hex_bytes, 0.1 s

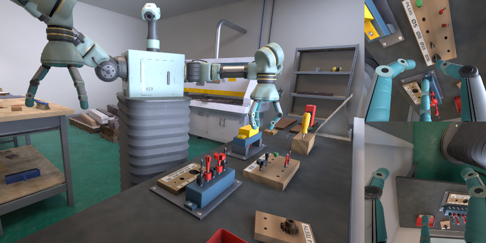R -309 73 532, 0 100 0, 90 0 44, 142, tips 0 -82 147, 71 41 147, -71 41 147. L 294 161 702, 0 100 -1, 86 -1 -51, 45, tips 0 31 147, 26 -15 146, -27 -16 146. Base. Camera 345, 1 22 98, 100 -3 0

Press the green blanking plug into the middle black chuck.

8028067FD80080080000080080080080080080080080080091686A853800800800ADF800800800800800800800800800800800800
